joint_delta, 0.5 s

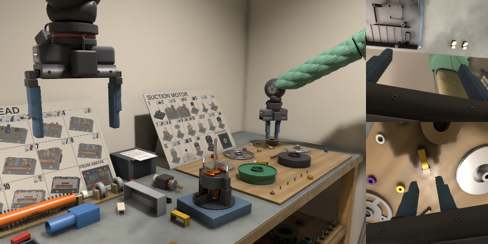R joints 68 58 -98 75 84 -60 49, 792 -567 891, 0 0 -100, -48 -88 0, 29. L joints 50 86 -72 138 71 -77 54, 456 406 1107, 0 0 -100, 0 -100 0, 110. Torso joints 930. Base. Camera -29 580 1204, 77 -61 -18, -62 -79 1

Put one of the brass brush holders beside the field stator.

R467476506459499526486500
